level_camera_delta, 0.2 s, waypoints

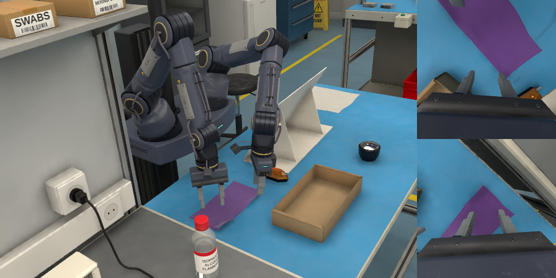R -55 811 1110, 3 99 -10, -99 2 -12, 50. L 95 810 1181, -11 99 0, -9 -1 100, 50. Base. Camera 880, -4 47 88, 100 8 0

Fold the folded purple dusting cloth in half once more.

R493498512497483501500 L494500494500517502500 B500500500
